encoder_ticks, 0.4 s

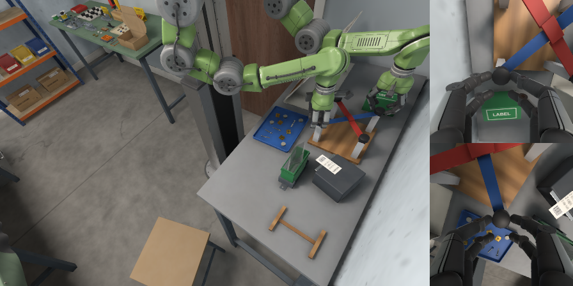R joints -33 -20 64 57 134 128 -136, 413 17 134, 0 0 -100, 55 -84 0, 30, tips 18 -23 147, 18 23 146, -18 21 146, -18 -21 146. L joints 0 19 19 68 130 134 134, 570 199 133, 0 0 -100, -100 -6 0, 29, tips 18 21 146, 18 -24 146, -18 -21 146, -18 20 146. Torso joints 823. Base. Camera 601 -597 817, -51 36 -78, 74 65 -18
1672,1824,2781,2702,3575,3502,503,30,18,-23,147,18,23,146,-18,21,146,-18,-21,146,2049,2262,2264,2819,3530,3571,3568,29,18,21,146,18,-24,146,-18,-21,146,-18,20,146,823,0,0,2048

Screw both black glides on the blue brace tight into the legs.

1655,1870,2702,2757,3549,3544,972,9,18,20,119,18,-31,106,-18,-30,109,-18,31,109,2042,2277,2294,2752,3554,3533,3125,9,18,-14,127,18,26,115,-18,24,120,-18,-24,119,823,0,0,2048
